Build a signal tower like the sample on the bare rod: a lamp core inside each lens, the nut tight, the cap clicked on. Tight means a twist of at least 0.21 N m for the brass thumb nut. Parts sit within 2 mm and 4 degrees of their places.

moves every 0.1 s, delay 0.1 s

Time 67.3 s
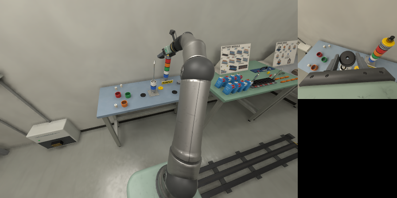C544 R519573448449561560576500565052e536542324

R472503494498500498500
R483506496498500498500
R493504498
R499501500
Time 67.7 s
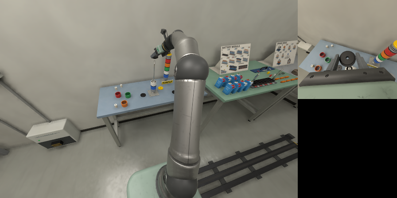C544 R509574446450564559576500565052e530540322

hold
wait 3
R500501500
hold
hold
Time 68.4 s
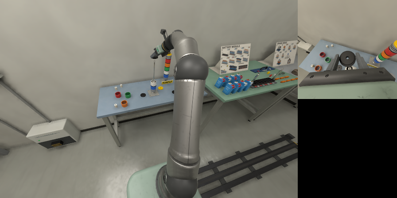C544 R509574446450564559576500565052e530540322

hold
R500507500
R501513500
R501514500
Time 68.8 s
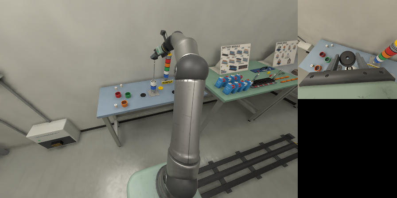C544 R509576446450564559576500565052e530540322

R500513500
R500520500
R500530500
R500540500
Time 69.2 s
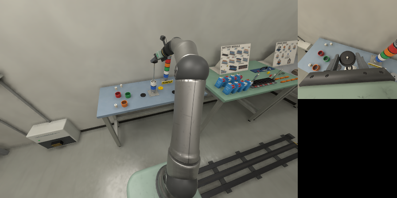C544 R509584446450564559576500565052e531540322

R500548500
R500551500
R500550500
R500551500
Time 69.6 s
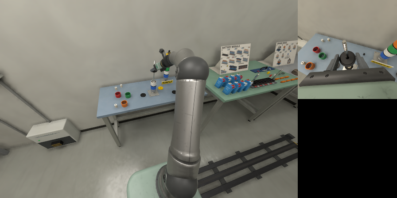C544 R509605446450564559576500565052e533542324

R500548500
R500540500
R500530500
R500519500
